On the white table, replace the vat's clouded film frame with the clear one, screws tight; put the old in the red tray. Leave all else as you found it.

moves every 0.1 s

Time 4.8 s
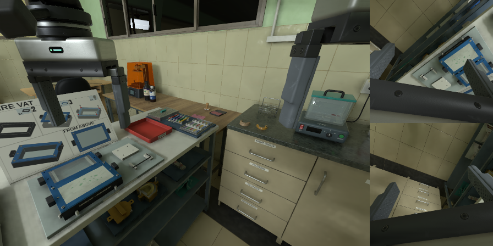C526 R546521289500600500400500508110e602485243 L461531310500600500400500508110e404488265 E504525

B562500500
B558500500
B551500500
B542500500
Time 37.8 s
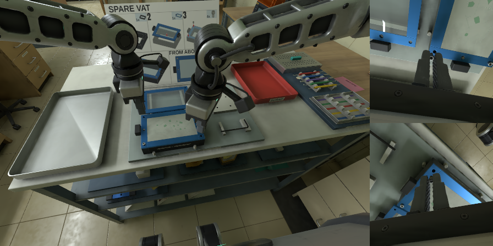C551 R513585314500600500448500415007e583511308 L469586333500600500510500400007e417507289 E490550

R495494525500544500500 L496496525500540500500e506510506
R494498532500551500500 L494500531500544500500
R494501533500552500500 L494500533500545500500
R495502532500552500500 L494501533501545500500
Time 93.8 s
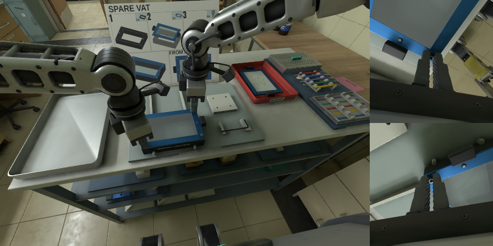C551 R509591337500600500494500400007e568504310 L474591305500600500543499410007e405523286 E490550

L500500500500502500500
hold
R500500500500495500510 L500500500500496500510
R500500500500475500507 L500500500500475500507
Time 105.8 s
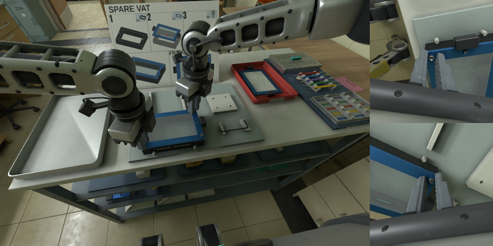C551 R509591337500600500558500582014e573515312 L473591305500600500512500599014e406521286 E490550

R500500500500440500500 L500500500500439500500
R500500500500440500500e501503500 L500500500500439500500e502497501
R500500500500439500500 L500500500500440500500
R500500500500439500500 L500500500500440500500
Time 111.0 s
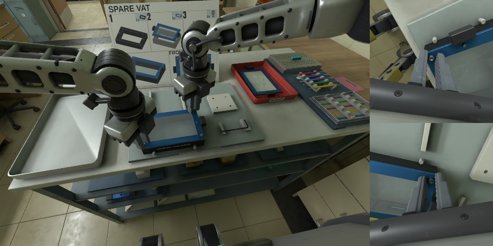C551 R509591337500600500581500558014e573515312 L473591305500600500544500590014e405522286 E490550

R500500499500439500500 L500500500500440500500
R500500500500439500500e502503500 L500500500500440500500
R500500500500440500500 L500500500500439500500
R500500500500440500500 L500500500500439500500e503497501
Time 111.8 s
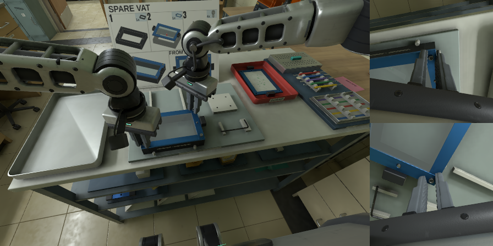C551 R509591337500600500418500557014e575519312 L474591305499600500401499512014e406520287 E490550

R500500501500440500500 L500500500500439500500
R500500500500440500500 L500500500500439500500e501497500
R500500500500440500500 L500500500500440499500
R500500500500448500486 L500500500500448499486
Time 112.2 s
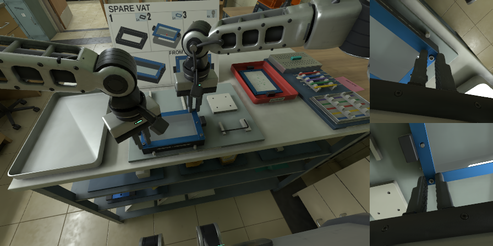C551 R509591337500600500404500472014e575521312 L474591305500600500429500430014e406519286 E490550

R500500500500489500500 L500500500500489500500e500498500
R500500500500534500500 L500500500500534500500
R500500500500556500500 L500500500500556500500
R500500500499560500500e498494500 L500500500500560500500e500502500
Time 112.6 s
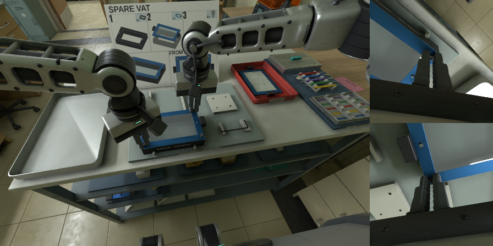C551 R509592337500600500400500498007e575521312 L474592305500600500413500450007e406520286 E490550

R500500500499561500500 L500500500500561500500
R500500500500561500500 L500500500500561500500
R500500500500560500500 L500500500500560500500e500501500
R500500500500560500500 L499500500500560500500
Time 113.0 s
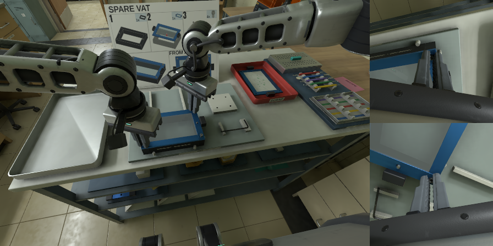C551 R509592337500600500436500577007e575519312 L474592305500600500407500537007e406521286 E490550

R500500500500560500500e498492499 L499500500500561500500
R500500500500560499500 L499500500501561500500
R500500500500561499500 L499500500501560500500e501499500
R500500500500561500500 L499500500500560501500
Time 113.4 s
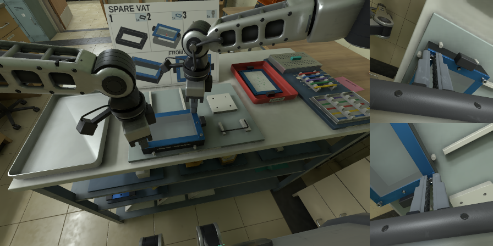C551 R509592337500600500520500598007e574516312 L474592305500600500471500596007e406521286 E490550

R500500500501560500500 L499500500500560501500
R500500500500560500500 L499500500500561500500
R500500500500561500500 L499500500500561500500e498499499
R500500500500561500500e496491499 L499500500501560500500
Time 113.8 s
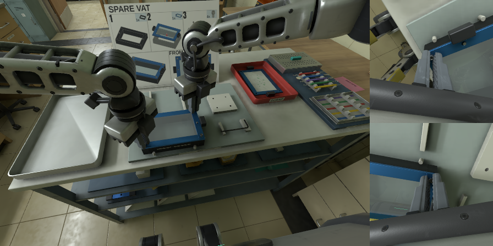C551 R509592337499600500589500545007e573514312 L474592305500600500557500582007e405522286 E490550

R500500500500560500500 L499500500501560500500
R500500500500560499500 L499500500500560500500
R500500500500561499500 L499500501500560500500
R500500500500561500500 L499500501500561500500e500501500
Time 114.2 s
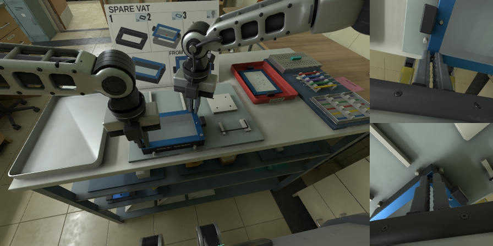C551 R509592337500600500591500459007e571511311 L474592305501600500600499507007e405523286 E490550

R500500500500561500500e495490498 L500500501501561500500
R500500500500561500500 L500500500501560500500
R500500500500560500500 L500500500501561500500e500500500
R500500500500556500500 L500500500500557500500
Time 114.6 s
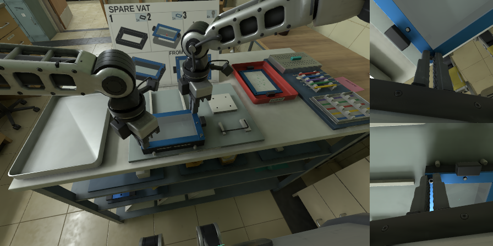C551 R509592337500600501525501403007e569507310 L474592305500600500568500427008e405523286 E490550

R501500500499536500500 L500500500500536500500
R500500500499514500500 L500500500500513500500
hold
hold
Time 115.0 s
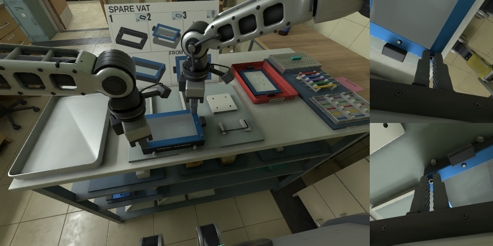C551 R509592337500600500492500400007e569506310 L474592305500600500541500409007e405524286 E490550

R500500500500500500511 L500500500500500500511
hold
hold
hold
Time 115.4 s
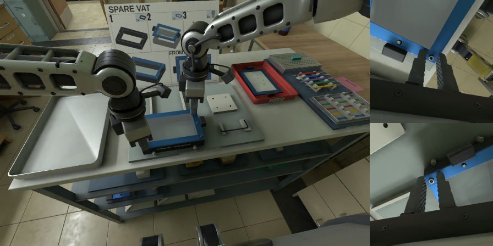C551 R509592337500600500492500400018e569506310 L474592305500600500541500409018e405524286 E490550

R500499500500498500500 L500499500500498500500
R500494500500486500500 L500494500500486500500
R500489499500472500500 L499489501500471500500e498493498
R502490498500458500500 L498489503500457500500e499491498
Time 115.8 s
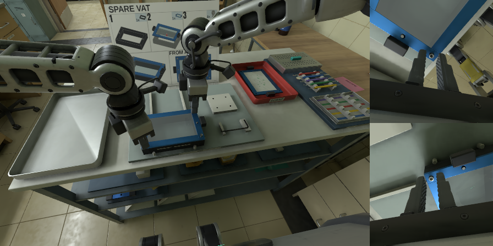C551 R509589337500600500513500401018e570506310 L473589305500600500560500420018e405522286 E490550

R504494496500450500500 L497493504500448500500e499492498
R505497495500446500500 L496497506500443500500e498495498
R505498494500445500500 L495499506500442500500e498496498
R506499494500445500500 L494499506500442500500
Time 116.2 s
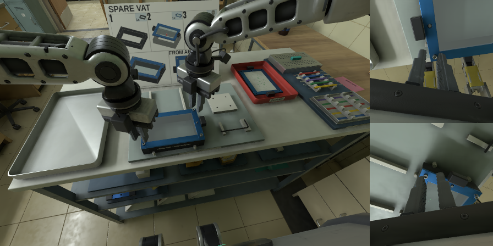C551 R511587335500600500579500439018e574507310 L472587308500600500599500488018e404519285 E490550

R505499493500445500500e510502498 L494499506500443500500
R505499494500445500500 L495499506500443500500
R505499494500445500500 L495499506500443500500
R505500493500444500500 L496499507500442500500e499497499
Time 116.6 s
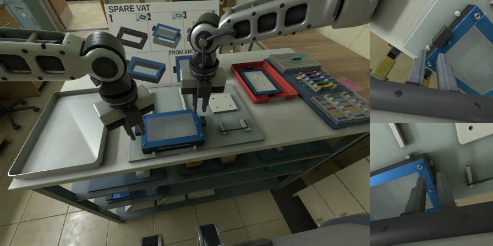C551 R514587332500600501599500516018e578509309 L469587310500600501574500567018e403519284 E490550

R504500491499444500500 L497500509500442500500e501495500
R502500491500444500500 L498500509500443500500e503495501
R502500491500443500500 L498500509499443500500e502496501
R502500490500442500500 L498500510500441500500e504496502
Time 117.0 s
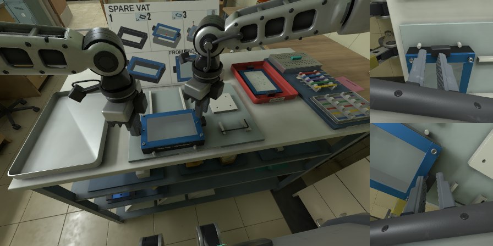C551 R515587329500600500554500584018e581512308 L468587314500600500498500600018e404517285 E490550

R502500490500441500500 L498500510500440500500e504497502
R502500490499442500500 L498500509500441500500e502498501
R502500491500443500500 L498500509500442500500e503496501
R501500491500443500500 L499500509500442500500e504496502
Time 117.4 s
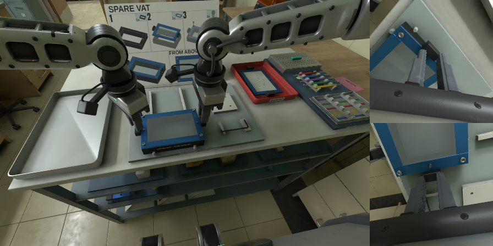C551 R516587324500600500471500596018e584513308 L468587318499600500422500562018e406516285 E490550

R501500490500443500500 L499500510500442500500e504496502
R502500490500443500500 L498500510500443500500e503496501
R502501490500443500500 L498500510500443500500e504496501
R501500491500443500500 L500500510500443500500e505496502
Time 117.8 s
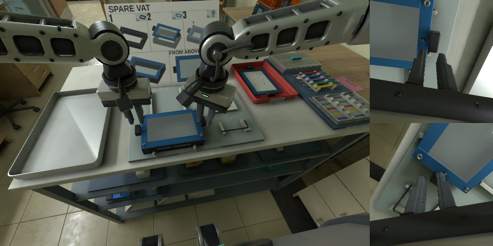C551 R516587320500600500409500541018e585515307 L467587322500600500402499482018e408514286 E490550

R499500490500443499500 L501501509500443500500e506496503
R498501490500443499500 L502501510500444500500e507496503
R497502490499443500500 L503501510500444500500e509496504
R497501490499443500500 L504501510500444500500e509496504
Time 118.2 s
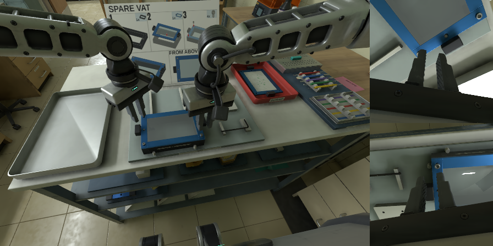C551 R515587316500600500409500459018e585516308 L468587327500600499448499414018e411512288 E490550

R496500490500444500500 L504500510500445500500e508495503
R496501491500451500500 L503501508500452500500
R497501493500461500500 L503501507500462500500
R499501496500477500500 L502500504500479500500
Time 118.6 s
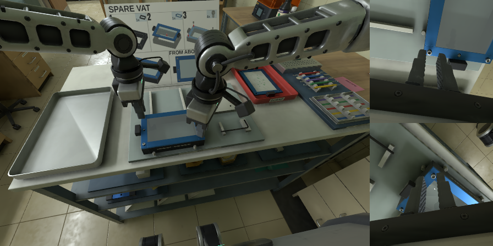C551 R514588312500600500459500409018e584518308 L469588330500600499516499401018e414511289 E490550

L500500501501493500500
hold
L500500500500500500500
hold
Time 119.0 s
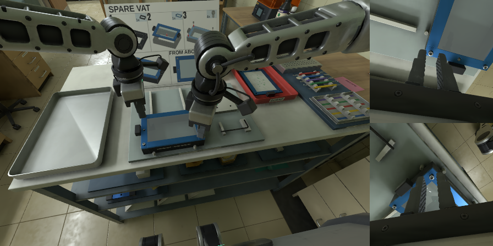C551 R514588312500600500465500406018e584518309 L469588331500600500523500403018e414511289 E490550

hold
R500503500500495500500 L500503500500497500500
R500506500500491500500 L500507500500493500500
R499508500500489500500 L499508501500492500500
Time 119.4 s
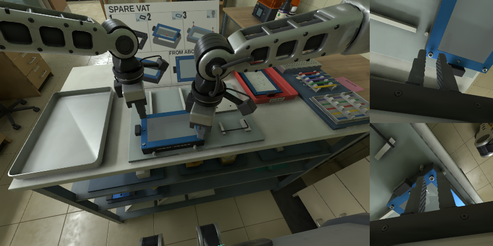C551 R514589312500600500470500405018e584519309 L470588331500600500526500403018e415512289 E490550

R499507500500490500500 L499507501500492500500
R500505500500494500500 L500505501
R500502500500502500482 L500502500500503500482
R500500500500525500500e498497500 L500500500500525500500
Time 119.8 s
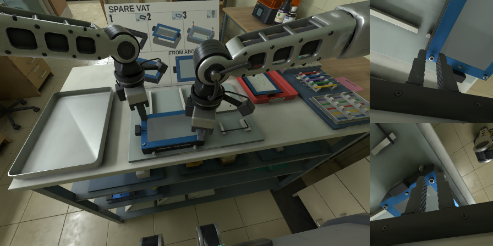C551 R514591312500600500480500402017e584520309 L469591331500600500534499406018e415513290 E490550

R500499500500548500500 L500499500500547500500
R500499500500558500500 L500499500500558500500e498505500
R500500500500560500500e498497500 L500499500500560500500
R500499500500561500500 L500499500500561500500
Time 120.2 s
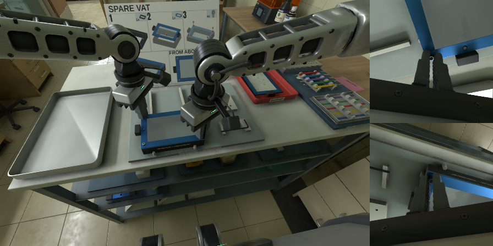C551 R514591312500600500416500446007e583519309 L469591331500600499456499410007e414515290 E490550

R500499500500561500500 L500499500500560500500
R500499500500560500500e499496499 L500499500500560500500e498504500
R500500500500560500500 L500499500500561500500
R500499500500560500500 L500499500500561500500
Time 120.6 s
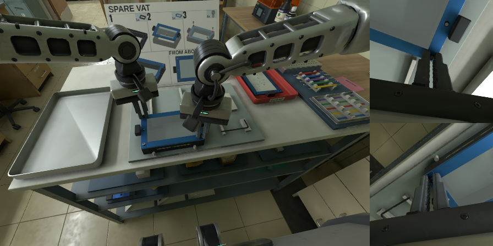C551 R514591312500600500405500532007e583517309 L469591331499600499402499479007e413518290 E490550

R500499500500561500500 L500499500500560500500e497504499
R500499500500561500500 L500499500500560500500
R500500500500560500500e498495500 L500499500500560500500e499502499
R500500500500560500500 L500499500500560500500
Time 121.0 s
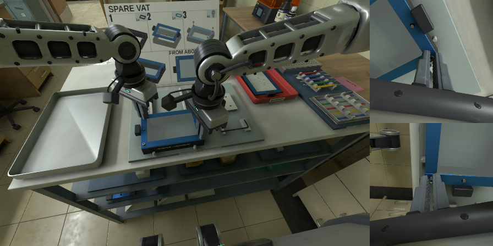C551 R514591312500600500456500590007e583516309 L469591331499600500416499554007e413520290 E490550

R500500500500560500500 L500499500500561500500
R500500500500561500500 L500499500500561500500e499503500
R500499500500561500500 L500499500500560500500
R500500500500560499500e497494500 L500499500500560500500e498502499
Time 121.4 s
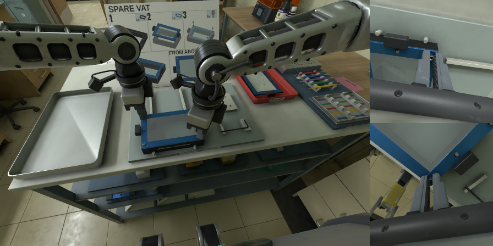C551 R514591312499600500553500585007e583516309 L469591331499600500501500600007e412522290 E490550

R500500500500560499500 L500499500500561500500
R500500500500561500500 L500499500500561500500e498502499
R500499500500561500500 L500499500500560500500
R500499500500560500500 L500499500500560500500e498502499
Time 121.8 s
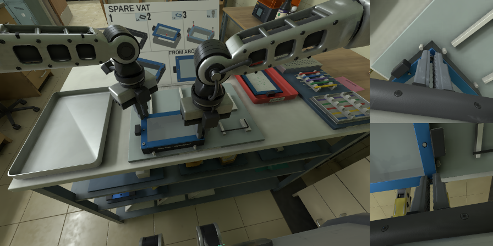C551 R514591312500600500599500512007e582514308 L469591331500600500579500562007e411523290 E490550

R500500500500560500500 L500499500500561500500
R500499500500561500500e496494500 L500499500500561500500e500501499
R500499500500561500500 L500499500500560500500
R500500500500560500500 L500499500500560500500
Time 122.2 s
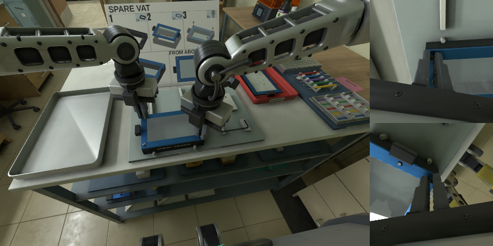C551 R514591312500600500571500430007e582512308 L469591331500600500597500477007e411524290 E490550

R500500500500556499500e498494499 L500499500500556500500e498502501
R500499500500536499500 L500499500500536500500
R500499500500513500500
L500499500500502500500
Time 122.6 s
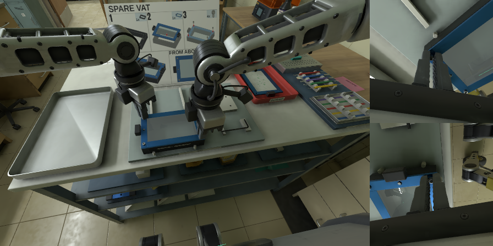C551 R514591312500600500525500403007e581511308 L469591331500600500572500430007e411525290 E490550

hold
hold
hold
hold
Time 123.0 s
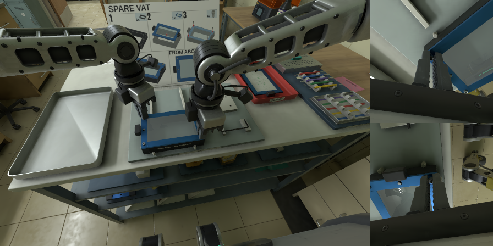C551 R514591312500600500525500403007e581511308 L469591331500600500571500430007e411525290 E490550

L500498500
hold
hold
R500498499500475500510 L500498500500475500510
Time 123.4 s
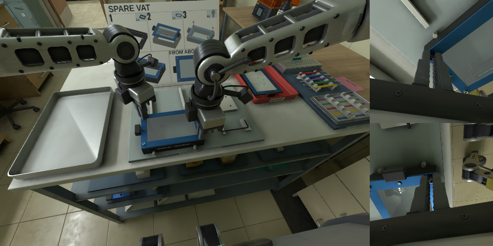C551 R514591312500600500529500404010e581511308 L469591331500600500574500433010e411525290 E490550

R500498499500450500507 L500498500500450500507e499496499
R501500499500441500500 L500500500500440500500
R500501500500440500500 L500501500500440500500e501495500
R500501501500439500500 L500501499500440500500
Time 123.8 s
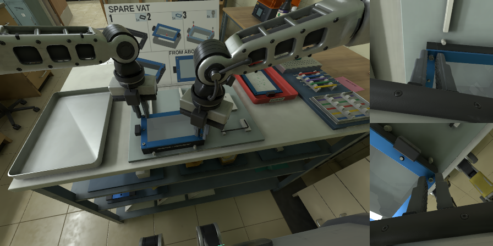C551 R514591312500600500592500461014e582513308 L469591331500600501599500514014e411524290 E490550

R500500501500440500500e501502500 L500500499500440500500
R500500500500440500500 L500500500500439500500
R500500499500439500500 L500500500500439500500e501496500
R500500500500439500500 L500500500500440499500
